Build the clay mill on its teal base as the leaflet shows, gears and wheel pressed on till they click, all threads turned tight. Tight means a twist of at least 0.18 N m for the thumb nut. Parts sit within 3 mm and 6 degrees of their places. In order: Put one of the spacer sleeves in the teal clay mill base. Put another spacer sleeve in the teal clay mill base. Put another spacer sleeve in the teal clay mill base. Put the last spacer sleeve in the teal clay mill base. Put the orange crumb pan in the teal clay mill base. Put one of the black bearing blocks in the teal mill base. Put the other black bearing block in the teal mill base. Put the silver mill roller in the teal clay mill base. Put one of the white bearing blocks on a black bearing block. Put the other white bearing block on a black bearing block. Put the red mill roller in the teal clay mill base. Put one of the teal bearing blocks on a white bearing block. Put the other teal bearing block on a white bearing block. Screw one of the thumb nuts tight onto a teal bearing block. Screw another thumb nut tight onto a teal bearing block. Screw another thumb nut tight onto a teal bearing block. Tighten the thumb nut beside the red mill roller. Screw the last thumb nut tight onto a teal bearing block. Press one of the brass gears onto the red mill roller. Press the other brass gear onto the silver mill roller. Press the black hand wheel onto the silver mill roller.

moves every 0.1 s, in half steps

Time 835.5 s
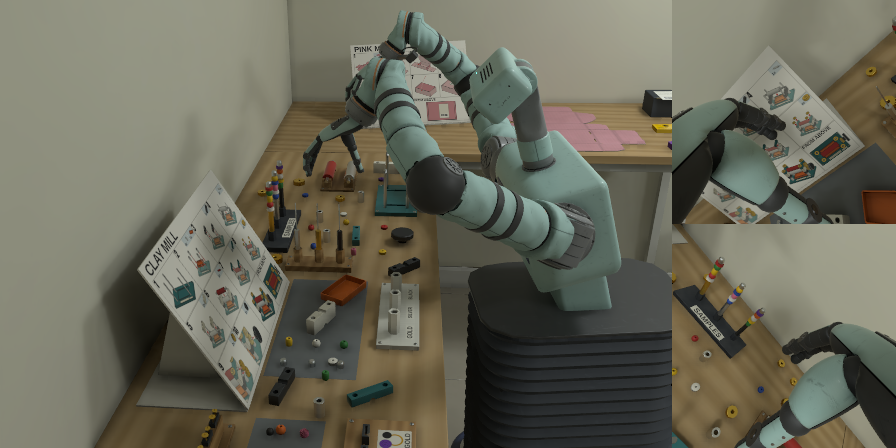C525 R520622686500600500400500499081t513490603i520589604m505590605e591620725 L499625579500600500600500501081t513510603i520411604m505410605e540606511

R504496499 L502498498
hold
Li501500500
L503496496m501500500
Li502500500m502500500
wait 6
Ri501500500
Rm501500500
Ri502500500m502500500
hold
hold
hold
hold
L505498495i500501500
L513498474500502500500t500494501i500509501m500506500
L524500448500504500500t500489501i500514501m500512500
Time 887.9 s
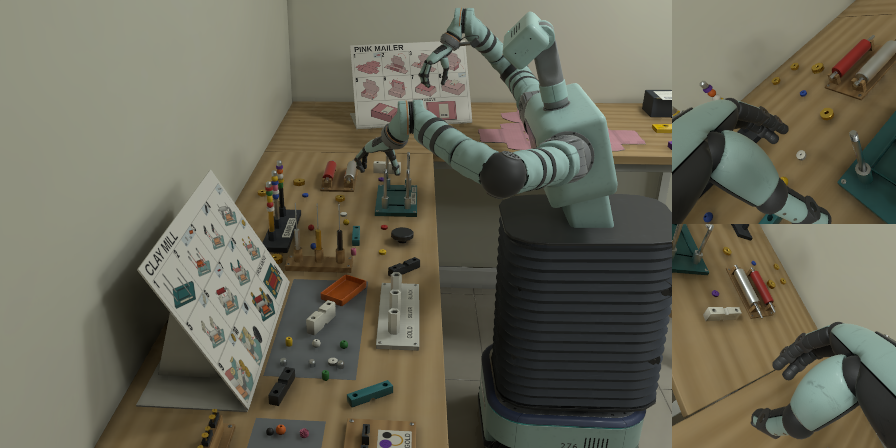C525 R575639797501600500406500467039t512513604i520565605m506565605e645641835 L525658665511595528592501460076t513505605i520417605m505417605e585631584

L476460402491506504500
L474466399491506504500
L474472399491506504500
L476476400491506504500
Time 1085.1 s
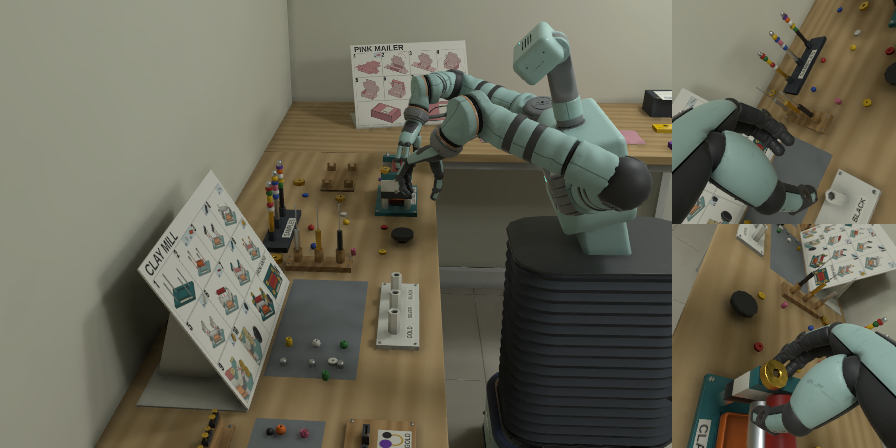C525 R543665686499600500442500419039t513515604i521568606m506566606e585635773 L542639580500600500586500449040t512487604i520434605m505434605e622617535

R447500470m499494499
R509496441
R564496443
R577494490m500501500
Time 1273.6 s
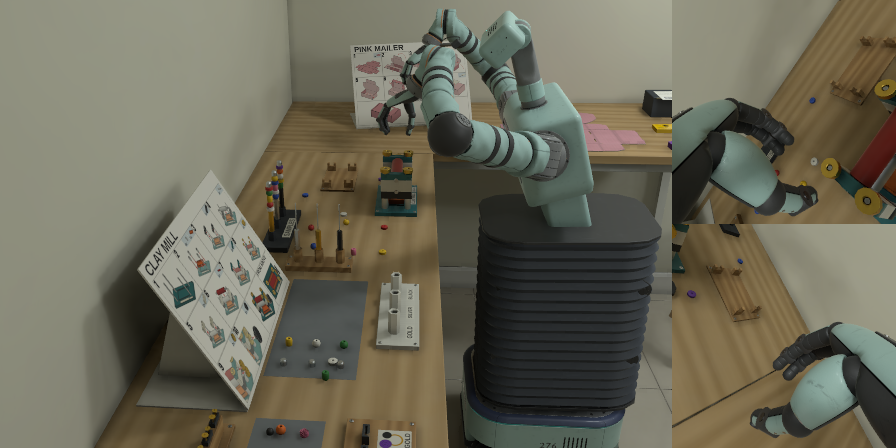C525 R561639797499600500406500467040t513513605i520566606m505565605e630642836 L538640685500600499595500469042t512488604i520433605m505433605e558615605

L516524601502484498500
L514530598502484498500
L515538594504484501500e472490607
L514548590504484501500e474506605
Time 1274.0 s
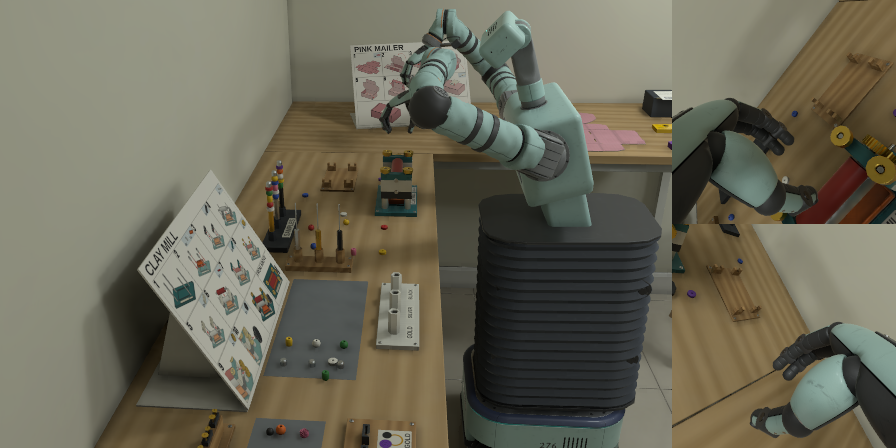C525 R561639798499600500406499467040t513513605i520566606m505565605e630642836 L541647707500600499598500481042t512488604i520433605m505433605e551609629

L513558584502486498500
L510570575502488498500
L511580563504492501500
L510592547e479562559
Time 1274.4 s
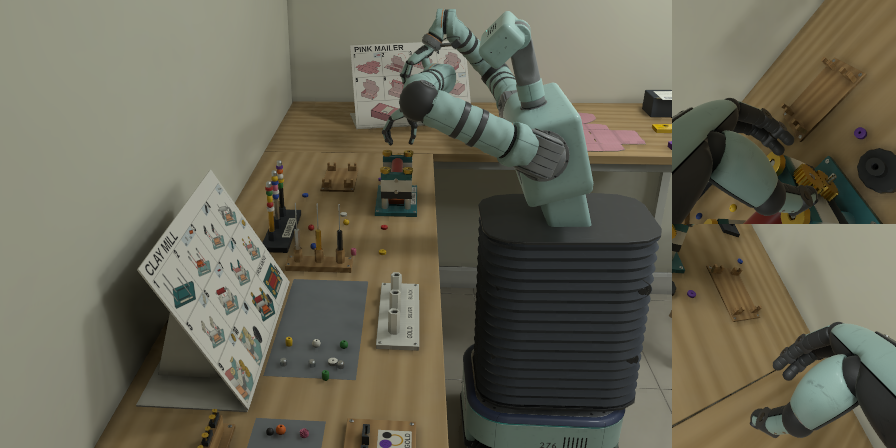C525 R561639798499600500406499467040t513513605i520566606m505565605e630642836 L543662724499600499599500489042t512488604i520433605m505433605e548612650

L506594532502498498500
L503582517
L501560506
L502532500
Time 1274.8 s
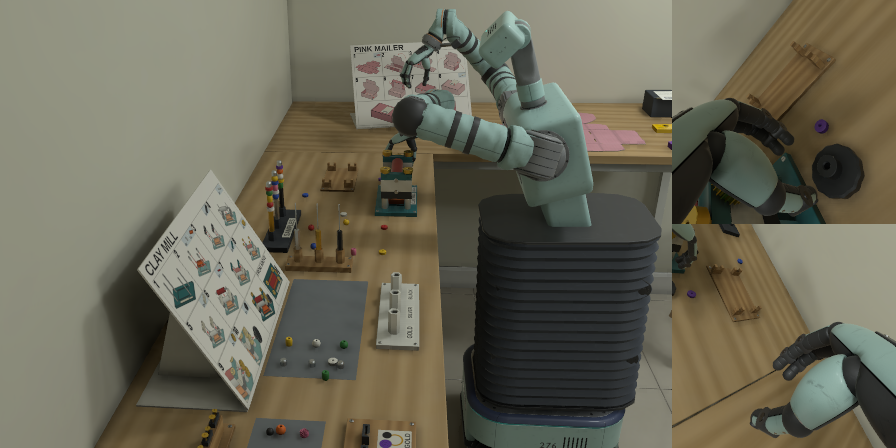C525 R561639798499600500406499467040t513513605i520566606m505565605e630642836 L544680729500600499600500490042t512488604i520433605m505433605e545623657

hold
L503498496
hold
L502500500t500497500i500502500m500503500
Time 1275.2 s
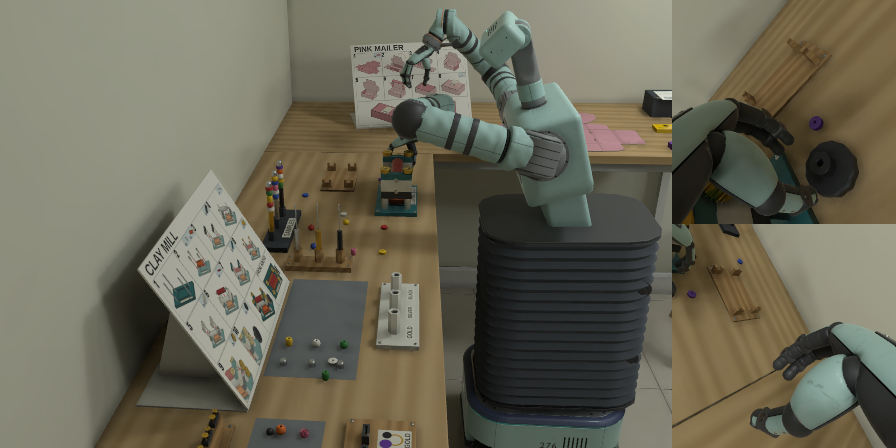C525 R561639797499600500406499467040t513513605i520566606m505565605e630642836 L544682729500600500600500490042t512488604i520433605m505433605e544625657

L502516511t500495500i500504500m500505500
L501534518
L501534514502502500500t500499500i500500501m501500500e495540515
L502524502t501492499i500503500m500503499e495532503
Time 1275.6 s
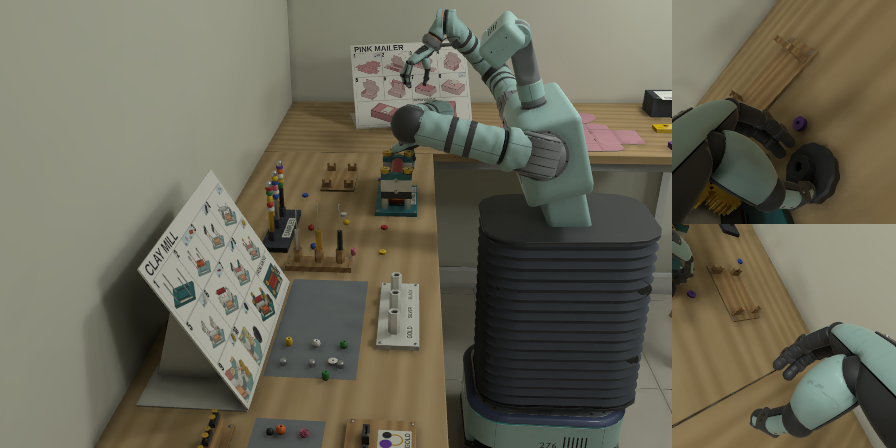C525 R561639798499600500406499467040t513513605i520566606m505565605e630642836 L544688732500600500599500490034t513484604i520436605m505437605e544630660

L503510496t500499500i500501500m500501500e498518502
Lt500494499i500504499m500504499
L502498498t501485496i499509498m500508498
Lt501482495i499509498m500509497
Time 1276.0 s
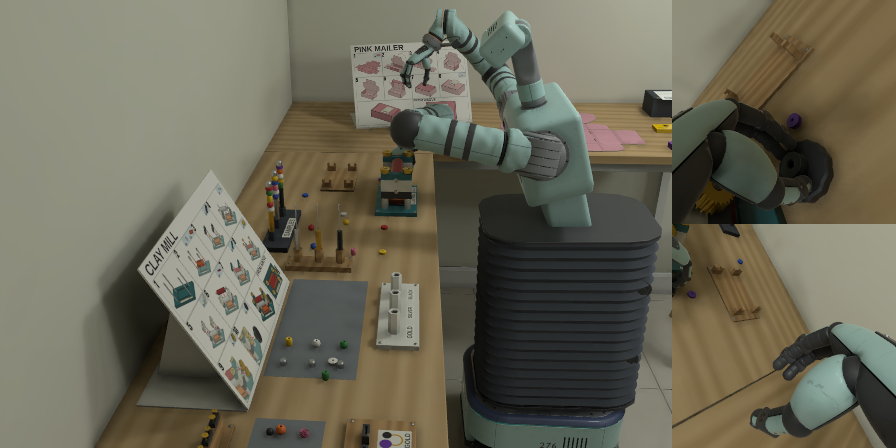C525 R561639797499600500406499467040t513513605i520566606m505565605e630642836 L544690732500600500599500489022t513476603i520441604m505442604e543631660

Lt500506501i500498501m500497501
Lt499512503i501495502m500494502
Lt499513502m500494502
Lt500495500i500501500m500503500
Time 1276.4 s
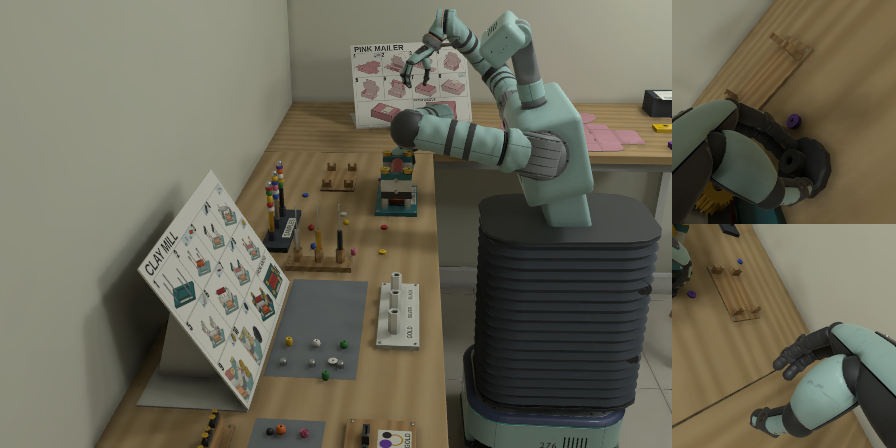C525 R561639797499600500406499467040t513513605i520566606m505565605e630642836 L544690732500600500599500489030t512482605i520440605m505439605e544631660

Lt501482496i499506499m500508498
Lt502475493i499510498m500512497
Lt502481494i499509498m499510497
Li499509497
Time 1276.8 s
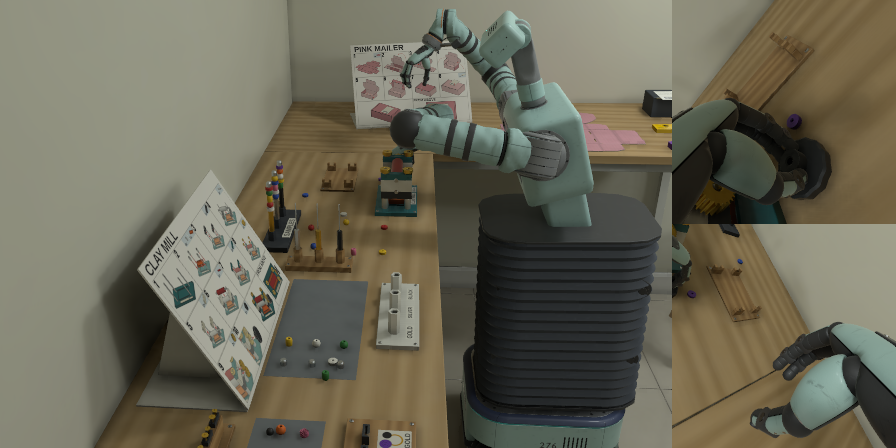C525 R561639797499600500406499467040t513513605i520566606m505565605e630642836 L544690732500600500599500489015t513472603i520444605m505445604e544631660

Lt502484494m500509497
Lt502483494i499509498m500509497
hold
hold
hold
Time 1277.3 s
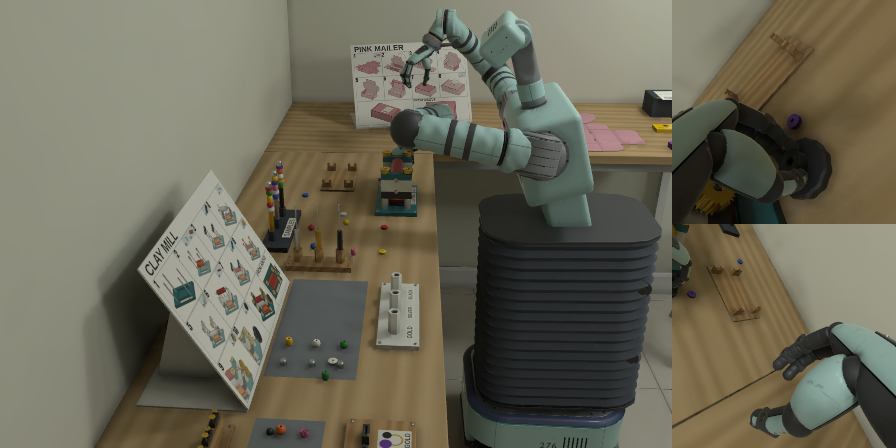C525 R561639797499600500406499467040t513513605i520566606m505565605e630642836 L544690732500600500599500489014t513472604i520445605m505445604e543631660

L502490498
L502482498
L502472498
L502470498
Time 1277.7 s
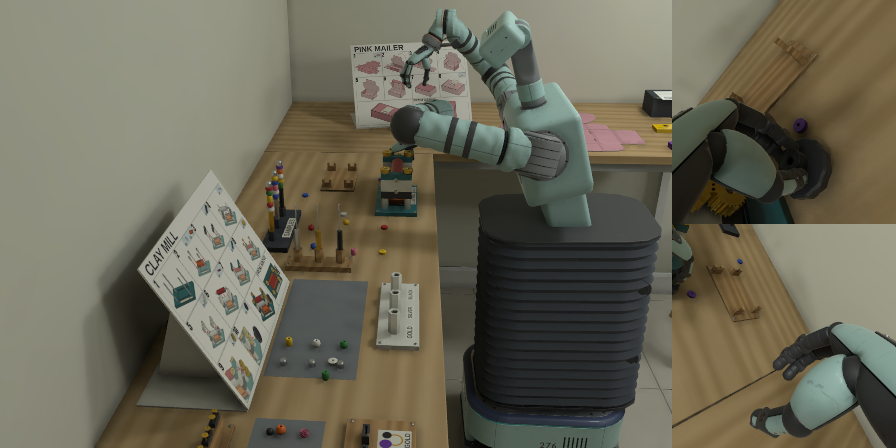C525 R561639798499600500406499467040t513513605i520566606m505565605e630642836 L544686732500600500599500489014t513472604i520444605m505445604e544629660

L502478498
hold
hold
hold
L501484494510500500500
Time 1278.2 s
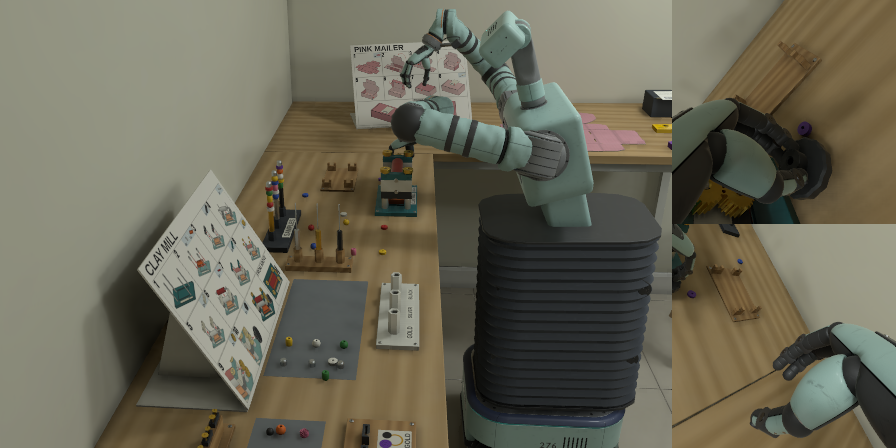C525 R561639798499600500406499467040t513513605i520566606m505565605e630642836 L544684733500600500599500489014t513472604i520444605m505445604e544627660

L501468494521500498500
L500456492527498497500
L498450491533498496500
L498448491535500496500
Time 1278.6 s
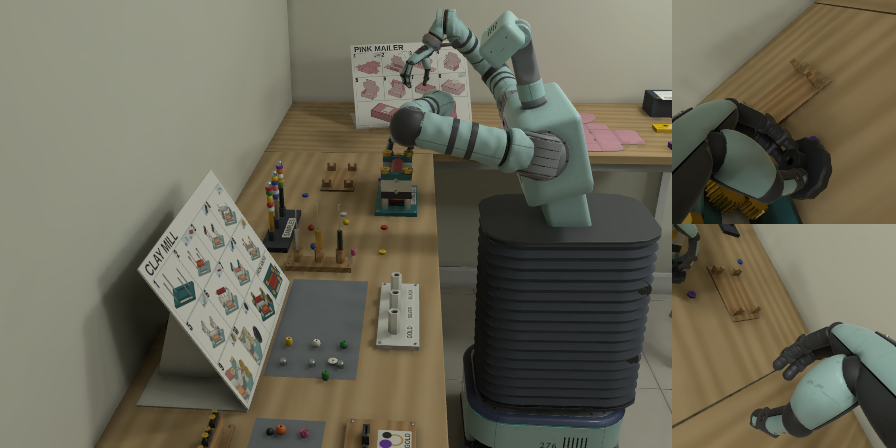C525 R561639797499600500406499467040t513513605i520566606m505565605e630642836 L544676732502598520600500490014t513472604i520444605m505445604e543628650

L496448491535500496500e493526442
L492450490537500497500
L488452488537500497500
L486452485535500496500
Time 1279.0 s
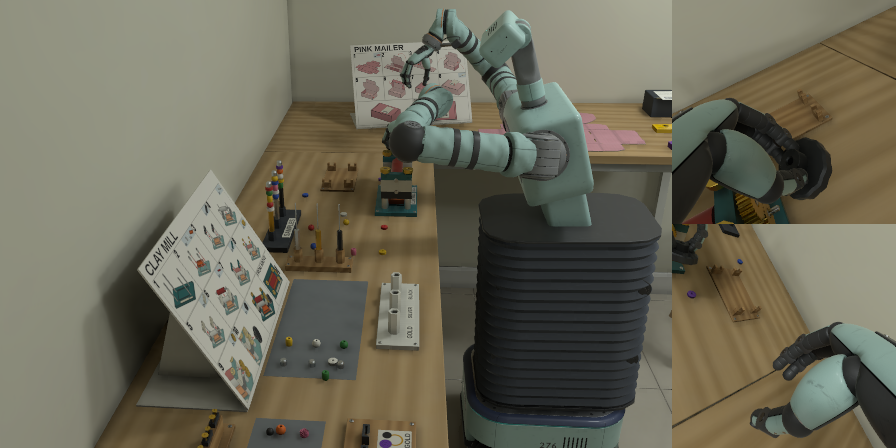C525 R561639797499600500406499467040t513513605i520566606m505565605e630642836 L542665731505589546599500490014t513472604i520444605m505445604e542633637

L485452485535498496500
L483454485535498496500t501483493
L481456484535500496500
L479458484537500497500
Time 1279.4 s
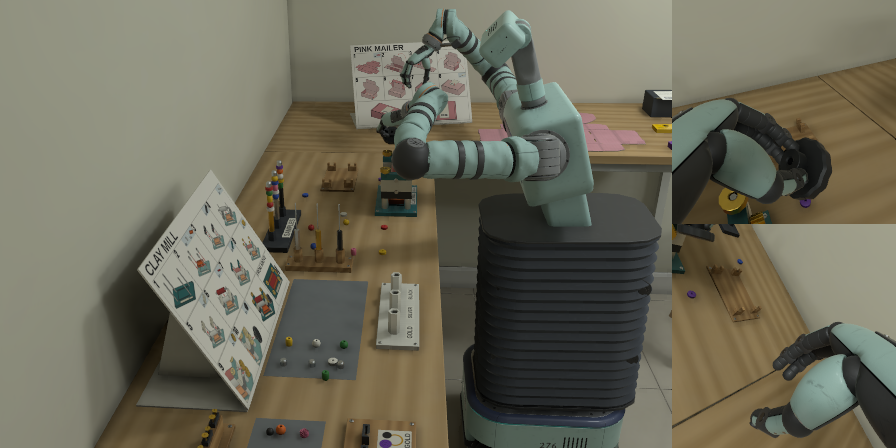C525 R561639798499600500406499467040t513513605i520566606m505565605e630642836 L537655729507573568600499490014t513472603i520444605m505445604e543639626

L477458483537500497500
L477460483535500496500
L475460483535500496500
L475462483537500497500
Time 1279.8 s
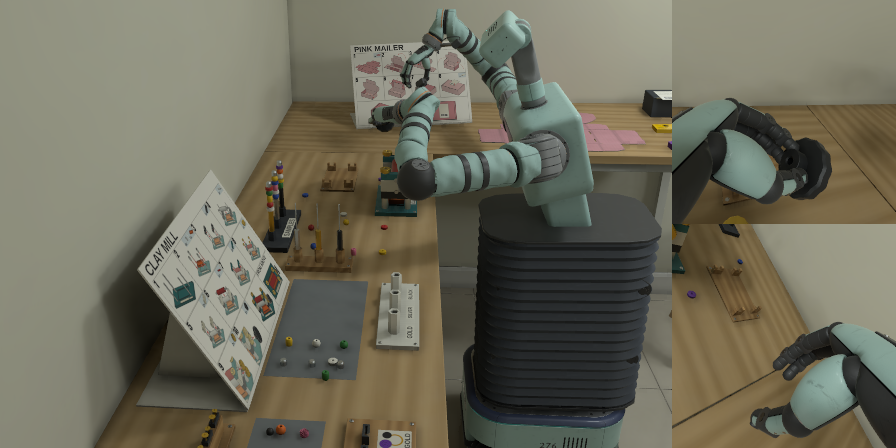C525 R561639797499600500406499467040t513513605i520566606m505565605e630642836 L532646726509552585600499490014t513472603i520444605m505445605e545648617

L473462483538498495500
L473462483538498495500
L473464483537500497500
L471466482537500497500
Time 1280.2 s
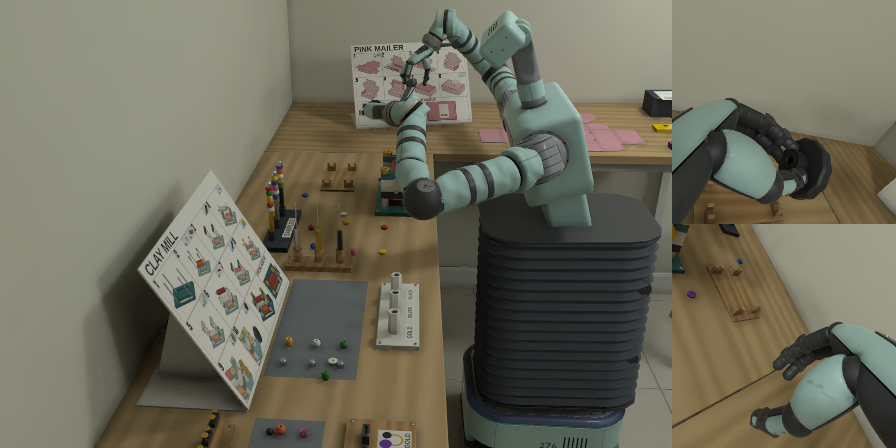C525 R561639797499600500406499467040t513513605i520566606m505565605e630642836 L525637723510527596600498490014t513472603i520444605m505445605e548658612

L471466482535498496500
L471466482535498496500
L473468483535500496500
L474474485531500498500
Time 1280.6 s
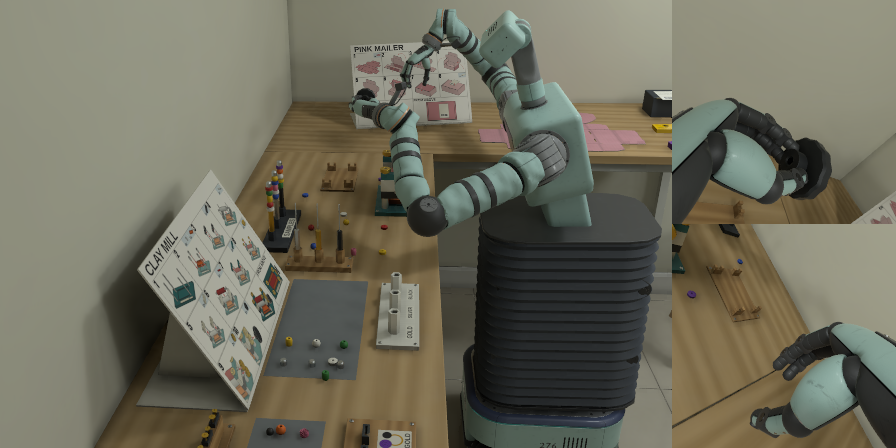C525 R561639797499600500406499467040t513513605i520566606m505565605e630642836 L518629720510500600599498490014t513472603i520444605m505445605e551668612

L481482490523498498500
L491490494513498498500
Lt500484494
L502496498502500500500
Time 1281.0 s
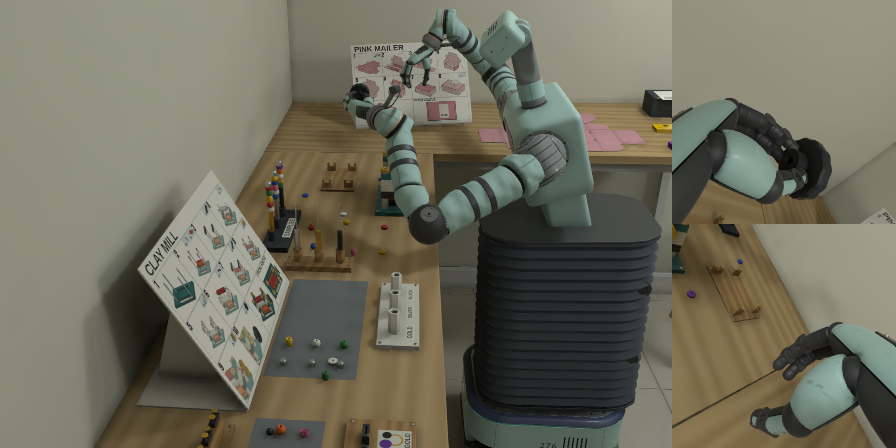C525 R561639798499600500406499467040t513513605i520566606m505565605e630642836 L515627718509490599600498491014t513472603i520444605m505445605e551672614

hold
Lt500490497i499506499m501506498
Re486512501
Re473520501 Li499506498
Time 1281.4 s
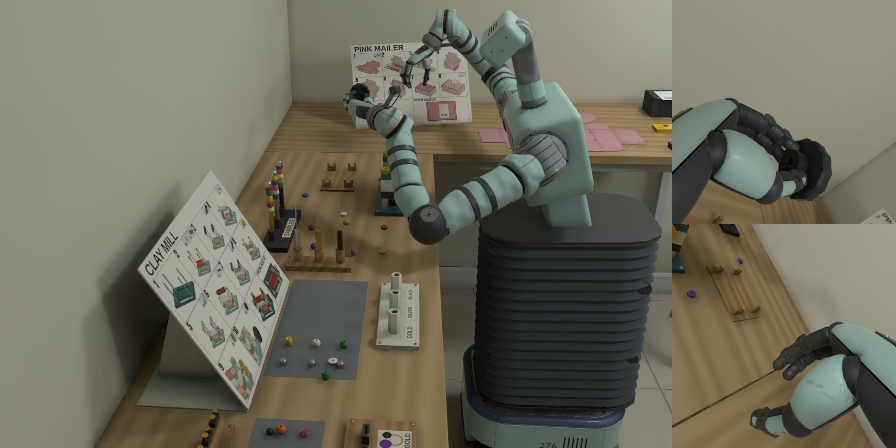C525 R561639797499600500406499467040t513513605i520566606m505565605e629643836 L515627719509489599600498491015t512473604i520445605m506445605e551673614

Re472524499 Li499505498
Re466524498
Re474522499 Lt502488496
hold
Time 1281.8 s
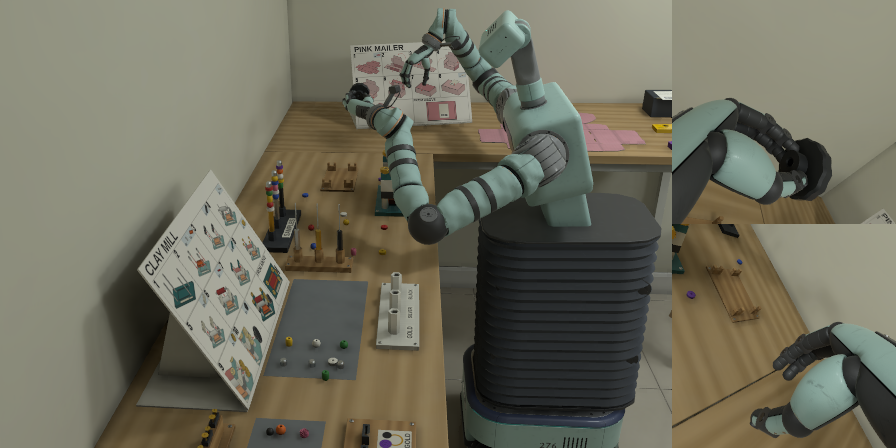C525 R561639798499600500406499467040t513513605i520566606m505565605e623648836 L515627719509489599600498491015t511473604i520445605m506445605e551672614

hold
hold
hold
R492494486490504498500t500498500i500502500m500502500
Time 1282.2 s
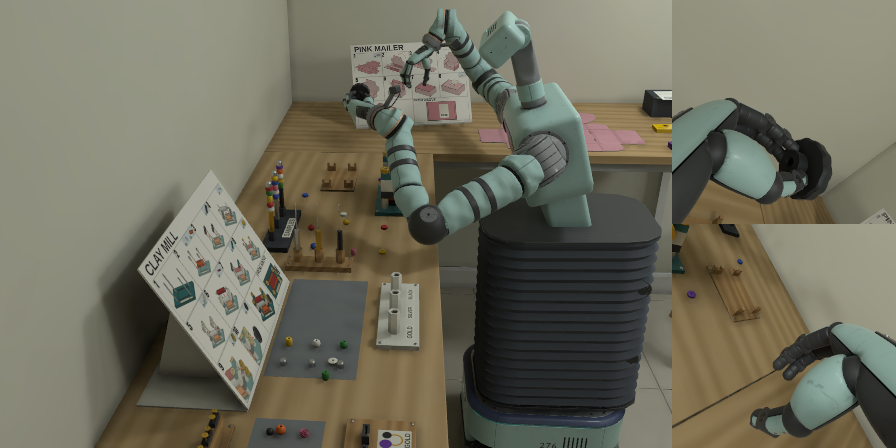C525 R561639797499600500406499467040t513513605i520566606m505565605e623649836 L515627719509489599600498491015t512473604i520445605m506445605e551673614

R481490472481508494500t500493500i500507500m500508500
R471488460473510493500t500487500i500513500m500513500e478480496
R466490453469512494500t500486500i500514500m500514500
R466490451467512494500m500509500
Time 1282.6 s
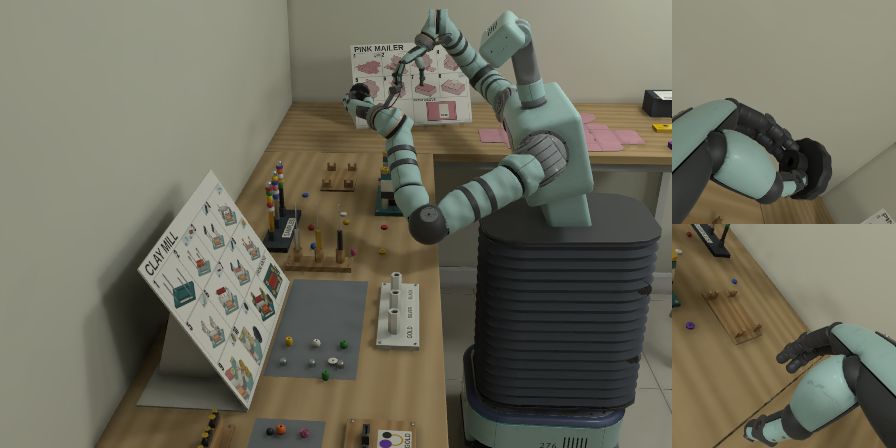C525 R555638789504598481403499474063t513502605i520578606m505577606e620645835 L515627719509489599600498491015t512473604i520445605m506445605e551673614

R467490449465512493500
R465488449465514493500
R465490449465514493500e472498495
R465490451465514493500e469504494
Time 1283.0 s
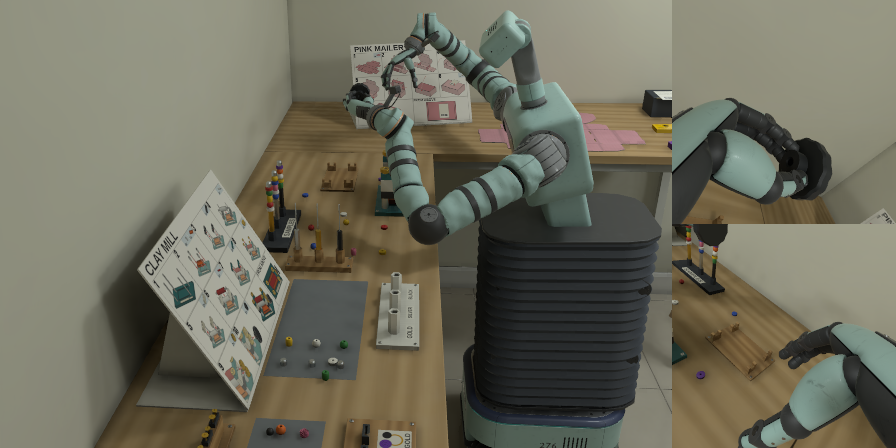C525 R547636778506590456401499484072t513497605i520582606m505581605e616642834 L515627719509489599600498491015t512473604i520445605m506445605e551673614

R465490449465514493500e465510493 Lt503488496m499506497
R467488449465512493500
R467490449465512493500
R465488449465514493500
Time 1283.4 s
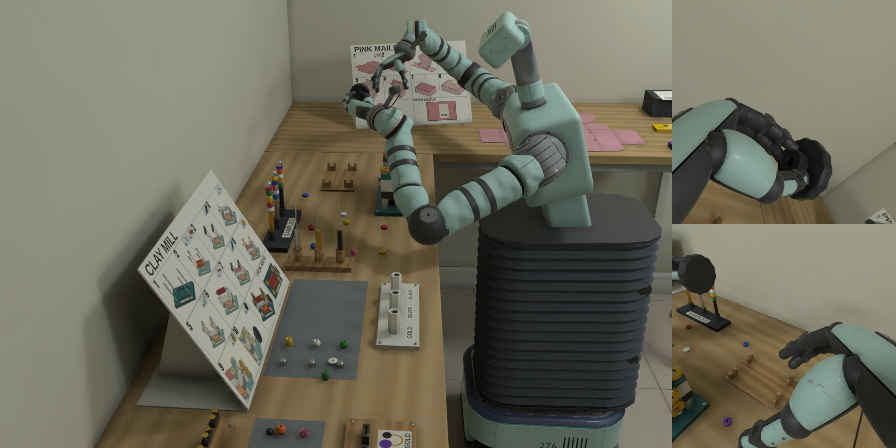C525 R538634767506575434400503493072t513497605i520582606m505581605e609643833 L515627719509489599600498491015t514473604i520444605m505446604e551673614

R465490447465514493500
R467490447465514493500
R467490447465514493500
R467490447465512493500e455536481
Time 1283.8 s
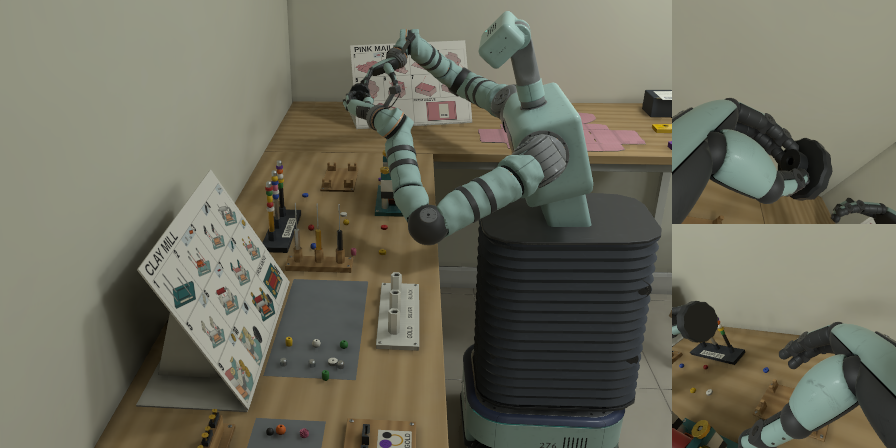C525 R530632755502555416400508503072t513497605i520582606m505581605e600648830 L515627719509489599600498491015t514473604i519444605m505446604e551673614

R467490447465512493500e455536479
R469492447465514491500e459532478
R470490445465514491500 Lt500488496
R472490446465514493500
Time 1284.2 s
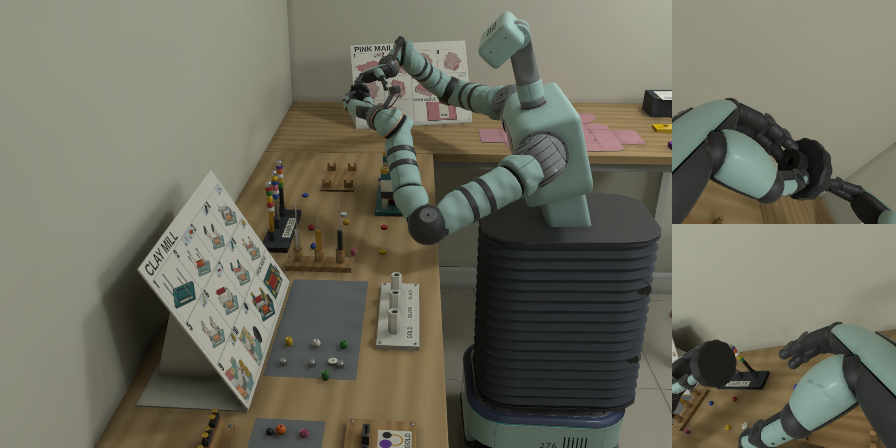C525 R522629743497531405402516509072t513497605i520582606m505581605e591654826 L515627719509489599600498491015t514473604i519444605m505446604e551673614

R473492446467514494500
R480494454472510495500
R491496464478508496500
R498498479
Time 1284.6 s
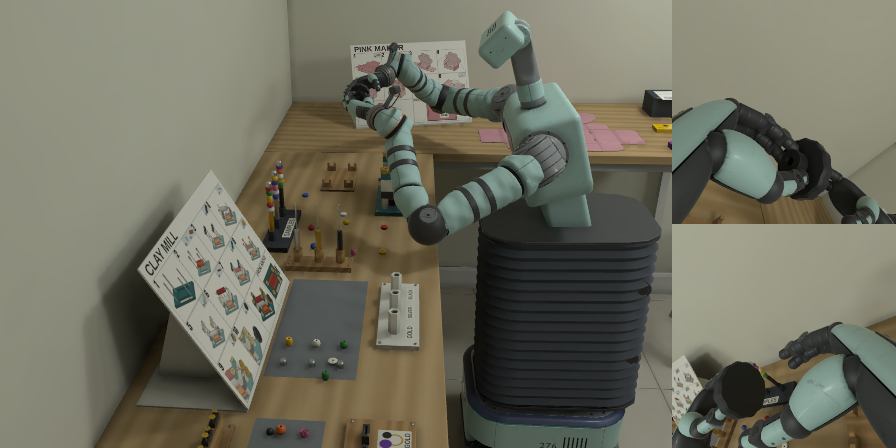C525 R517628733490511401403523512072t513497605i520582606m505581605e585659821 L515627718509489599600498491015t513472604i519444605m505445604e551673614

hold
hold
hold
R496490479496500499500t500502500i500499500m500498500
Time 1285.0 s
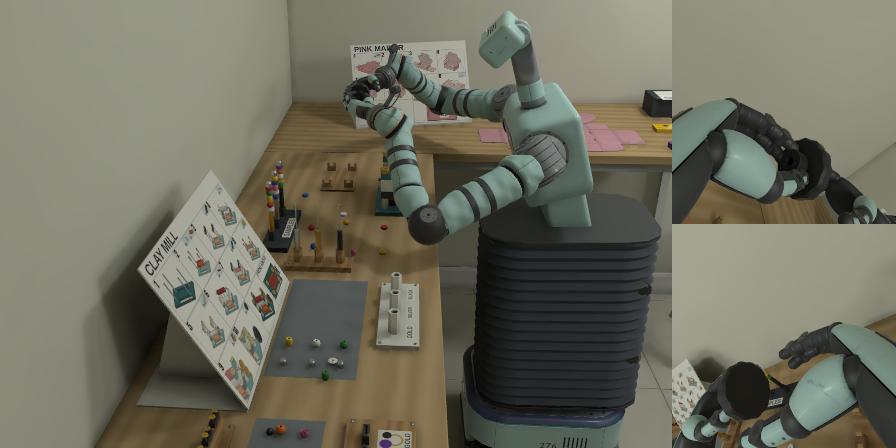C525 R517628732489509401404523513072t513497605i520582606m505581605e584659821 L515627718509489599600498491015t513472604i519444605m505445604e551673614

R489484461492498499500t500504500i500497500m500496500
R491488460494498501500t500504500i500497500
R497494471i500497500
R503496484t500503500i500499500m500498500
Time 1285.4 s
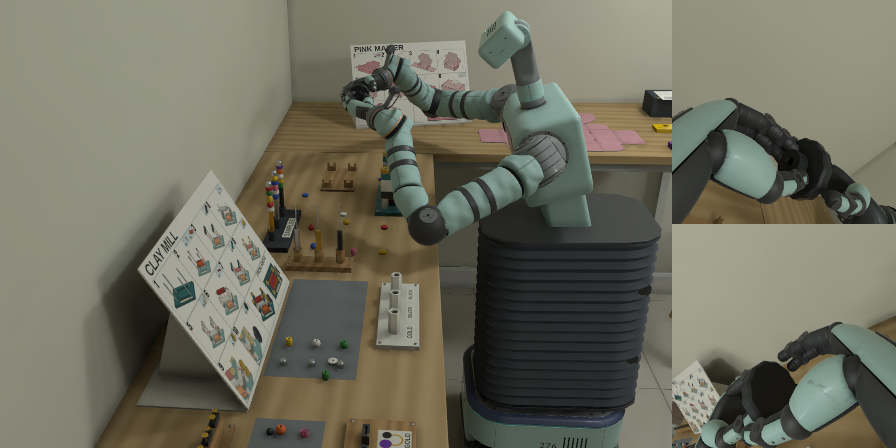C525 R515626725490506401403523511064t513501605i520578606m505578605e578660816 L515627718509489599600498491015t513472604i519444605m505445604e551673614

Rt500513500i500495500m500493499
Rt500501500i500501500m500499500
Rt500497500i500500499m500502500
Rt500497499i500499499m500497500
